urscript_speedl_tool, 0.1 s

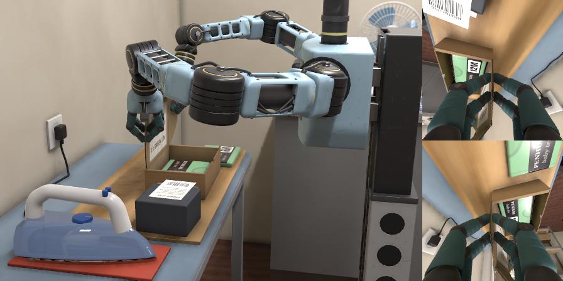R -108 375 1627, -21 90 -37, 90 3 -44, 0, tips 18 -8 131, 19 5 130, -19 7 131, -19 -6 131. L -160 375 1356, -6 90 43, -100 -3 -8, 0, tips 19 5 130, 19 -7 130, -19 -8 131, -19 5 130. Base. Camera 561, 0 28 96, 100 0 0

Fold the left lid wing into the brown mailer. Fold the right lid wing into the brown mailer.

speedl(in_tool([0.000, 0.023, -0.008, 0.37, -0.04, 0.64]), a=5) # right
rq_move(254) # right
set_thumb([0.000, 0.000, 0.000]) # right
set_index([0.000, -0.001, 0.015]) # right
set_middle([0.000, 0.000, 0.000]) # right
set_ring([0.000, 0.000, 0.000]) # right
speedl(in_tool([-0.010, -0.019, -0.003, -0.31, 0.00, -0.65]), a=5) # left
rq_move(255) # left
set_thumb([0.000, 0.005, 0.011]) # left
set_index([0.000, 0.000, 0.000]) # left
set_middle([0.000, -0.003, 0.016]) # left
set_ring([0.000, 0.008, 0.011]) # left
set_base([0.000, 0.000, 0.00])
